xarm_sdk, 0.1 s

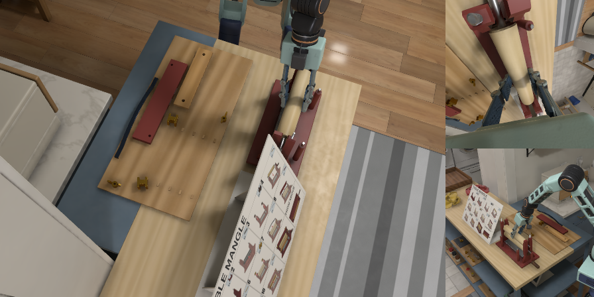R 572 62 151, 37 8 -93, 25 95 18, 43. Base. Camera 1169 -136 1108, -42 2 -91, -8 100 5
arm.set_servo_cartesian([571.6, 62.3, 151.2, 169.0, 19.5, 161.3])
arm.set_gripper_position(266)
base.move(0.0, 0.0, 0.0)

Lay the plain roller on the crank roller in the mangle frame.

arm.set_servo_cartesian([571.6, 62.3, 150.2, 169.0, 19.5, 161.3])
arm.set_gripper_position(335)
